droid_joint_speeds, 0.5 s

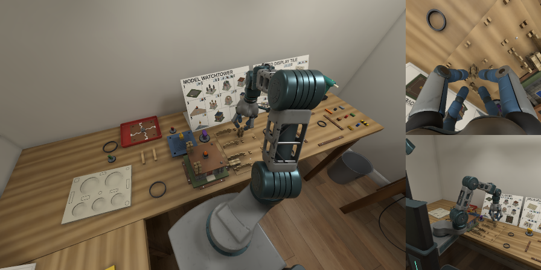R joints 79 -52 19 104 0 58 -109, 431 -334 102, 0 0 -100, 14 99 0, 38, tips 0 -28 157, 28 0 157, 0 29 158, -28 0 157. Torso joints 537. Base. Camera 9 127 706, 57 -30 -76, -46 -89 0

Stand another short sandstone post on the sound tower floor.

[0.05, -0.07, 0.17, 0.08, 0.00, -0.25, 0.03, 0.86, 0.000, 0.019, 0.002, -0.018, 0.000, 0.000, 0.000, -0.019, 0.000, 0.017, 0.000, 0.000, 0.000, 0.000, 0.000, 0.000]
